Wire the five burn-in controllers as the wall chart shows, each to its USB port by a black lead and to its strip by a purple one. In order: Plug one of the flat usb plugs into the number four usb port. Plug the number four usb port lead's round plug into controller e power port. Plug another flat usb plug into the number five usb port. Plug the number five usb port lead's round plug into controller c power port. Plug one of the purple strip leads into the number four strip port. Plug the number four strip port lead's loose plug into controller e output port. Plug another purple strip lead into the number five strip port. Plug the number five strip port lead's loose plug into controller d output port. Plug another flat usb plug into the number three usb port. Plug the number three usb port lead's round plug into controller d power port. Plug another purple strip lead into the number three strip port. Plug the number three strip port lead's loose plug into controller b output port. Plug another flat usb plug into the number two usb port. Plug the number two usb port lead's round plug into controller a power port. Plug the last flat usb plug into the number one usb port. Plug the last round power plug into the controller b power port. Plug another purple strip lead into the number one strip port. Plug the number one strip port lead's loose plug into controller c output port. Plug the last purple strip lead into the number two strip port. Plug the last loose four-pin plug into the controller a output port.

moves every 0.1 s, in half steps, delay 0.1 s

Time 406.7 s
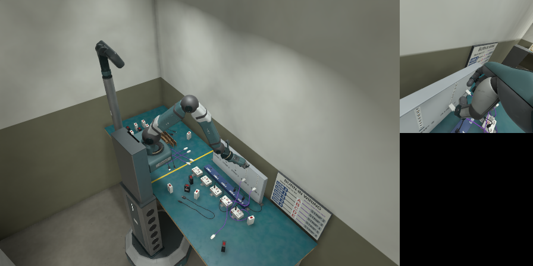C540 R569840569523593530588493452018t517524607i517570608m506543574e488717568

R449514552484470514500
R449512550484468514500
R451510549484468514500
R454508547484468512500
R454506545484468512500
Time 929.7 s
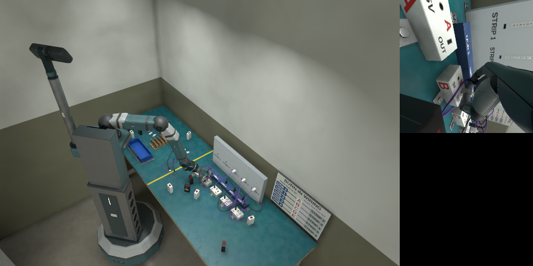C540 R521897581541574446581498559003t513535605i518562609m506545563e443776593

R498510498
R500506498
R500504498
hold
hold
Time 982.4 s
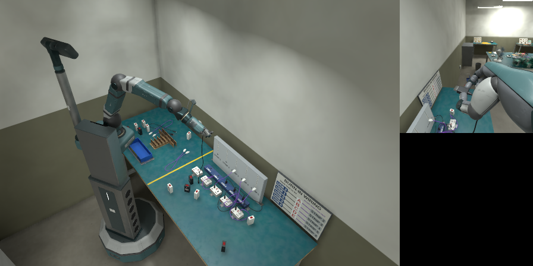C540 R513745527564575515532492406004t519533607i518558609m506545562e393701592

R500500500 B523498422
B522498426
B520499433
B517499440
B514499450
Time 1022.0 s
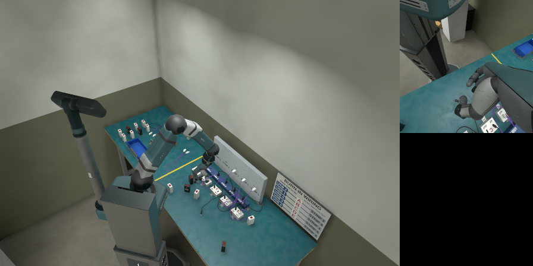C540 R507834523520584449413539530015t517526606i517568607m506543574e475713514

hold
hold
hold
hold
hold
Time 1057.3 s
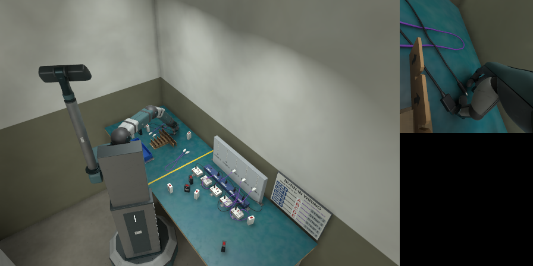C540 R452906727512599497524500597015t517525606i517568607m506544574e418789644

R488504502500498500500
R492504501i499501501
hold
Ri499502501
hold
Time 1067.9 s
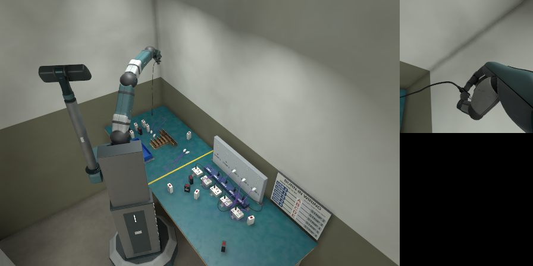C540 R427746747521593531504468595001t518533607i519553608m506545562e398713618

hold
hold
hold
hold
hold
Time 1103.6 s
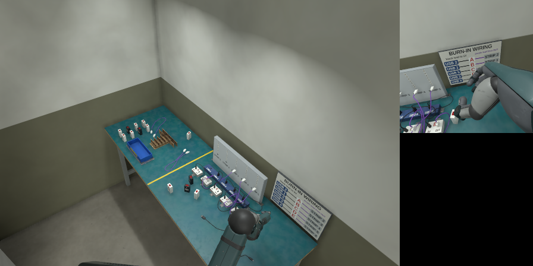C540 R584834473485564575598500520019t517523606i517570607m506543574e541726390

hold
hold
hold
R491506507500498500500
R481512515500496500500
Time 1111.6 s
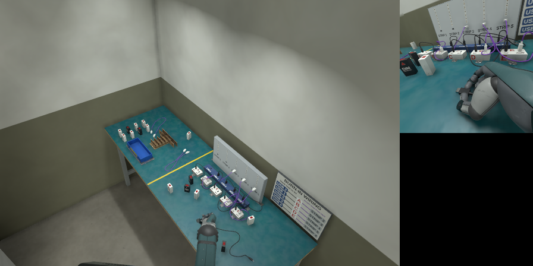C540 R512905512452564559578500563004t518532607i518559609m506544566e513797418

R500484500t501508496i502490494
R500478500t501512494i503486492m500501500
R500476498t501513493i503485491m500501498
R500478500
R500482500m500500497
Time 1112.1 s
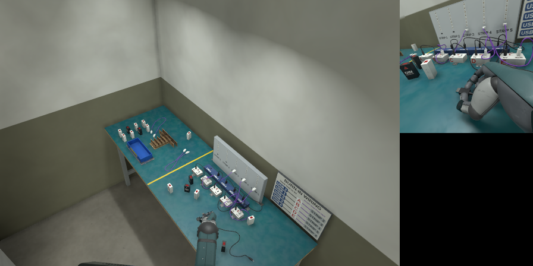C540 R513900512452564559578500563004t518533607i518559609m506545565e513791419

Rm500500498
hold
hold
hold
R500488500
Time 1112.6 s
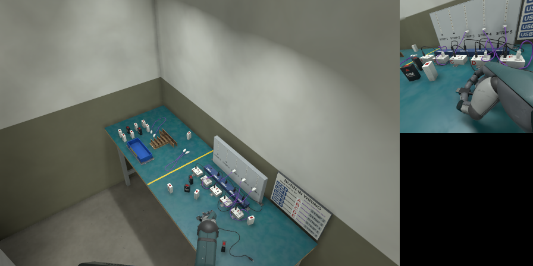C540 R512899512452564559578500563004t518533607i518559609m506545563e513790419

R500472500
R500448500
R500430498
R503410496t501515492i503484490
R507400493500502500500
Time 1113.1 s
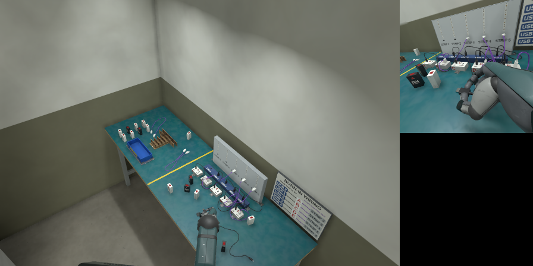C540 R513884512452564560578500563004t518533606i518559609m506545563e513775419

R519398485500504500500t502518490i504481488
R531406475498506500500t503520488i504479485
R540412464498508500500t503523486i504477483
R548416457500510500500t503525484i506475481
R553418450500510500500t504527481i507473478
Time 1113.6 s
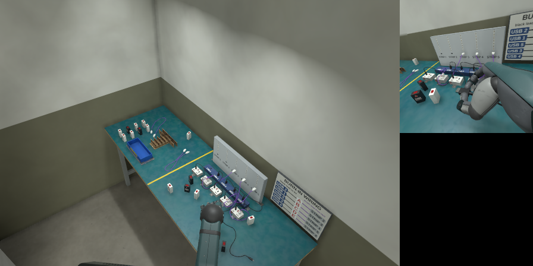C540 R522860504455564562581500558004t518533607i519559609m506545563e517750413

R553420448498510502500i506473478
R552420446498512502500
R550420445498512502500
R550418443498510500500
R548418443498510500500
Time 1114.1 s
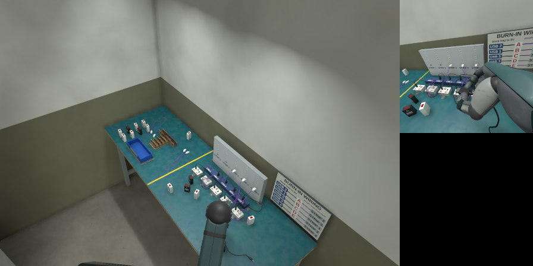C540 R535838490461565566587501550004t518533607i518559610m506545563e522728400

R543416446500510500500
R536412453500510502500
R528406464498508502500
R518402475
R510396487498502500500
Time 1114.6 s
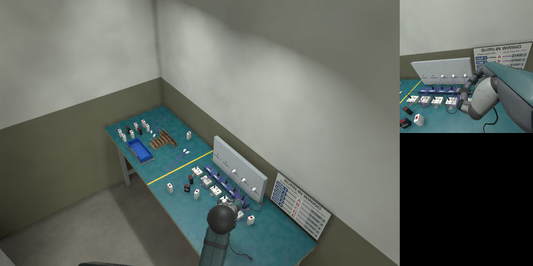C540 R544815479466565568590502543004t518533607i518559610m506545563e521710381

R505390497t503525482i506474479m500501499
R500388500498500502500t502522485i505477482m500501498
R500390500t502518489i505480486m500501497
R500388502t501514492i503483489
R500390502t501513492i503485490m501500500
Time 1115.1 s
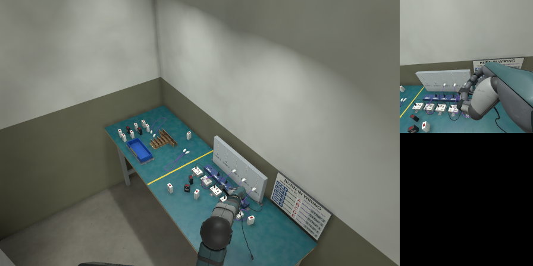C540 R544786478466566567590503543005t518533607i518559610m506546560e514700362

R500394502m500500501
R500400500498500502500
R500406500t501513493m500500501
R500414500
R500422498m500499501
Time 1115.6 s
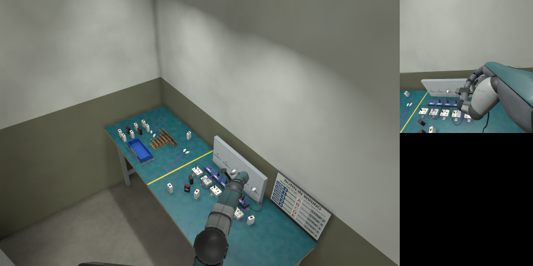C540 R544762478466566567591504542004t518533607i520559609m506546562e511697352

R505430495500502500500
R517442485500504500500
R532454469502508500500
R549472449502512500500
R562484433500516500500
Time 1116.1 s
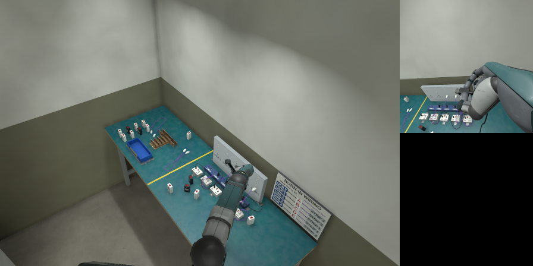C540 R551746472469565569593504537004t517533607i520559609m506545562e508695342

R566492420500518500500t502514492i502483489
R567494416500520498500t503517491i503481487
R560496421500518498500t503520488i503479484
R550498429498516500500t503523486i505477483
R535500447498512500500t503525483i506475480
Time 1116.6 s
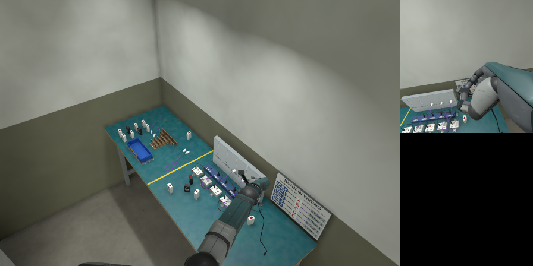C540 R566745452481565573598504522004t518533607i519559609m506545562e503695331

R524500465500508500500t503527481i506473478
R513502482t503526482i506474479
Rt503522486i505477483m500501499
Rt502519489i504480486m500501498
Rt501515492i503484489
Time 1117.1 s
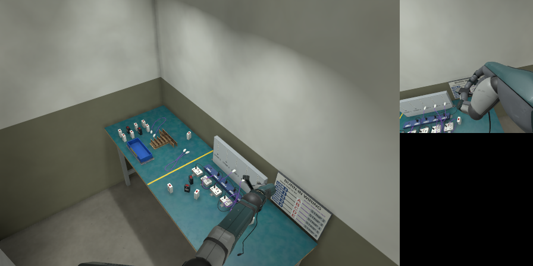C540 R569745447484565574598504518005t518533607i518559609m506546561e501695329

R500498500500500500500t501513492i503485490
Rm500500501
R500500500 B500500504
B501500516
B503500533
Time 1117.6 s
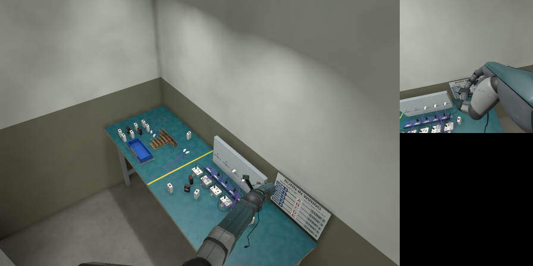C540 R567745448483565574598504520005t518533607i519559609m506546562e501695329

B504500549
R498500502 B505500561
B506500569
B506500572
B505500571
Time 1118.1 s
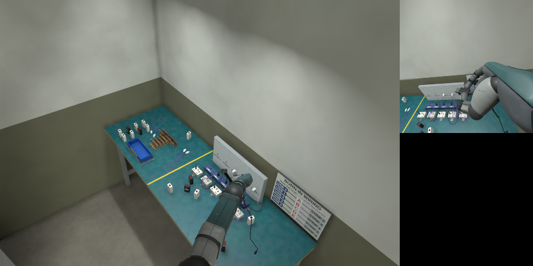C540 R537745461467565568591504541005t518533607i519559609m506546562e499695330

B505500565
B505500556
B504500543
B502500528
hold
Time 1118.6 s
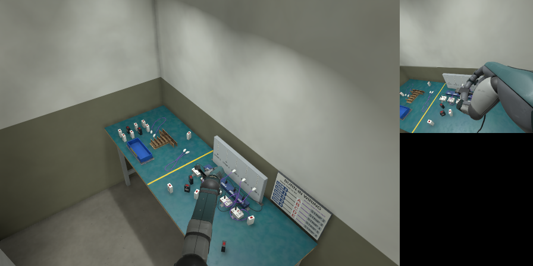C540 R510745467455565561582504557005t518533607i519559609m506546562e497695331

R502498498
hold
hold
hold
R500500500
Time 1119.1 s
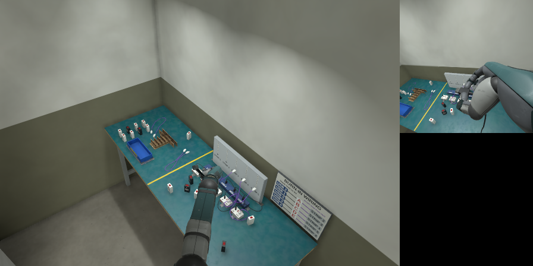C540 R510745467455565561582504557005t518533607i519559609m506546562e497695331

hold
hold
hold
hold
B501500500
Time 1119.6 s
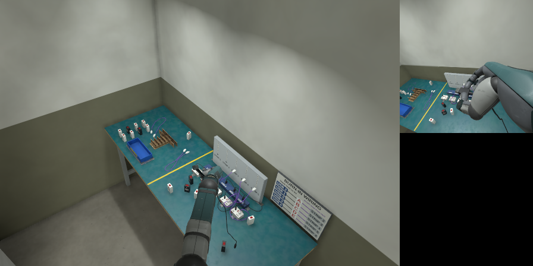C540 R510745467455565561582504557005t518533607i519559609m506546562e497695331

B504500500
B508500501
B512500502
B517500502
B522500503
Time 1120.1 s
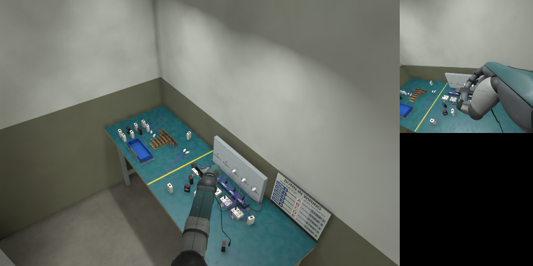C540 R508745471455565561582504557005t518533607i519559609m506546562e495695335

B526500504
B531500504
B535500504
B539500505
B543500505
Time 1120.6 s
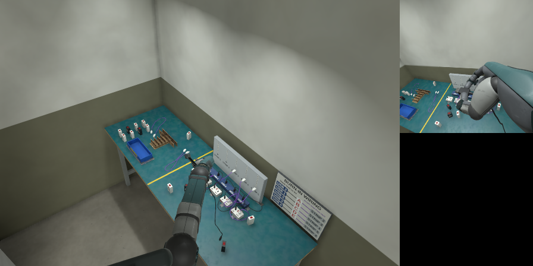C540 R500745484455565561582504557005t518533607i519559609m506546562e489695347

B547500505
B550500505
B553501506
B557501506
B561500504
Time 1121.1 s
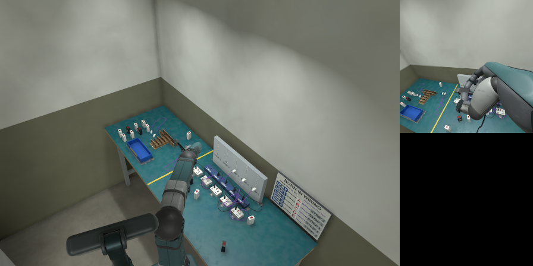C540 R484744510453565559580504559005t518533607i519559609m506546562e476695374

B563500503
B566500506
B568501507
B570501507
B572501506
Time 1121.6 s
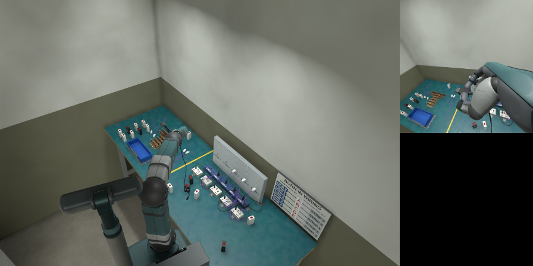C540 R465745542452565558579504561005t518533607i519559609m506546562e459695405

B574500505
B575500506
B576501507
B577501508
B578500506
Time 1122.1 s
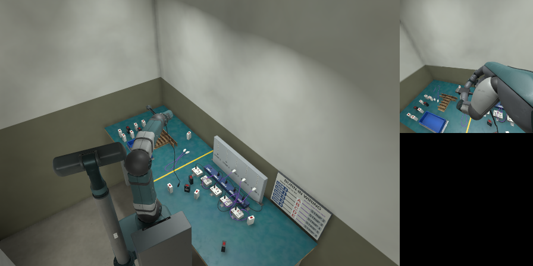C540 R443745576450565557578504563005t518533607i519559609m506546562e440695440

B579500506
B578501508
B578501508
B577500506
B577500506
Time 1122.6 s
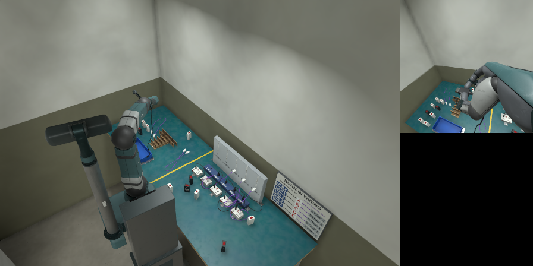C540 R419745612449565556576504565005t518533607i519559609m506546562e420695476

B575501508
B574501508
B573500505
B572500505
B570500507
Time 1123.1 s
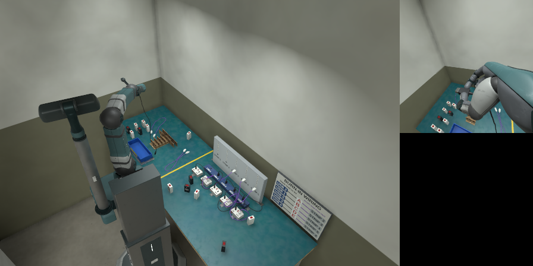C540 R395745645448565555575504567005t518533607i519559609m506546562e399695509

B566501507
B564500506
B561500505
B558500505
B555500506
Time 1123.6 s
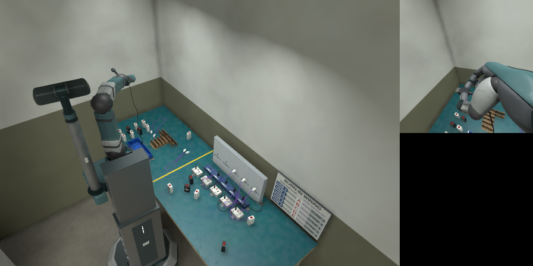C540 R374745673447565554573504568005t518533607i519559609m506546562e381695536

B552500505
B548500505
B544500504
B541500504
B537500504
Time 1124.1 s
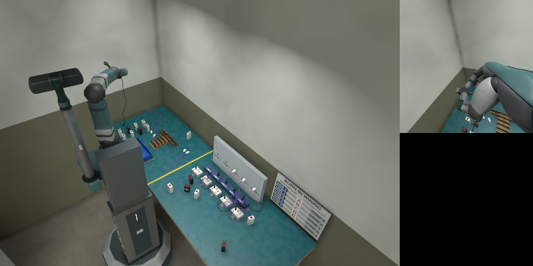C540 R358745693446565553572504569005t518533607i519559609m506546562e367695557

B532500504
B528500503
B523500502
B519500502
B514500501
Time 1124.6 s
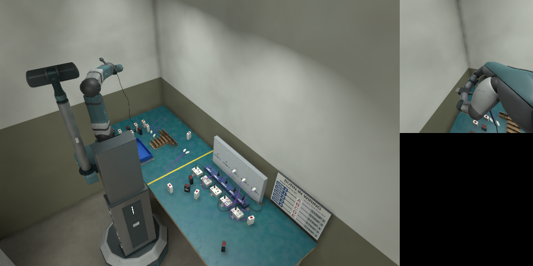C540 R349745705445565552571504570005t518533607i519559609m506546562e359695568

B510500500
B505500500
B502500498
B502500492
B504500484
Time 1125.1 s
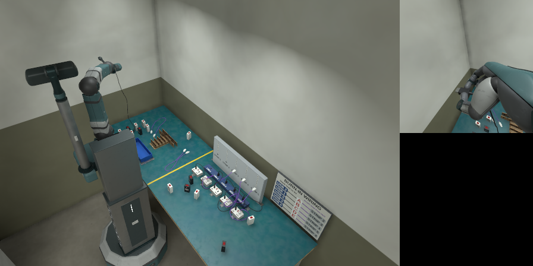C540 R348745707446565553572504570005t518533607i519559609m506546562e358695571

B506500475
B508500468
R502500500t502513494m500499501 B511500460
B513500454
B514500447
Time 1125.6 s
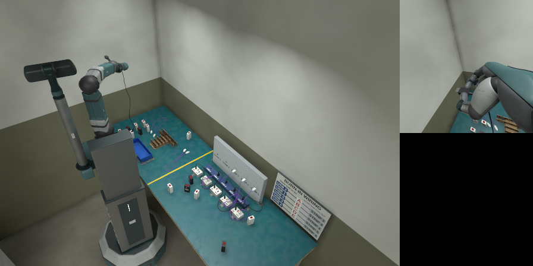C540 R363745712453565559580503560004t518533607i519559609m506545562e356695576

B515499440
B517499434
R504500501 B519499430
B520499426
B521499421
